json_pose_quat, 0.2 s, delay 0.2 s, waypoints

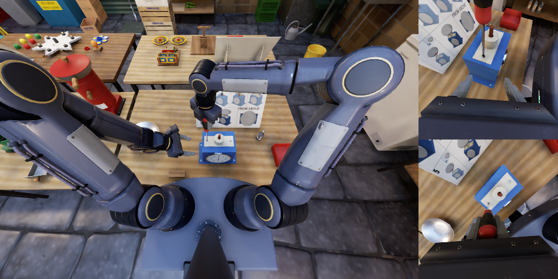R 364 12 310, 0 -1 -100, -66 -75 0, 29. L 321 89 186, 21 -67 -72, -96 -30 0, 72. Base. Head 0 62. Camera 37 1 788, 47 0 -88, 0 -100 0
{"right": {"position": [0.364, 0.012, 0.310], "rotation": [0.003, 0.936, -0.353, 0.001], "gripper": 0.029}, "left": {"position": [0.321, 0.089, 0.186], "rotation": [0.223, 0.745, -0.550, 0.304], "gripper": 0.072}, "base": [0.000, 0.000, 0.000], "head": [0.000, 1.080]}

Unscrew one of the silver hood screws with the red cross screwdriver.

{"right": {"position": [0.365, 0.011, 0.307], "rotation": [0.004, 0.994, 0.108, 0.001], "gripper": 0.000}, "left": {"position": [0.322, 0.088, 0.186]}, "base": [0.000, 0.001, 0.000], "head": [0.001, 1.078]}
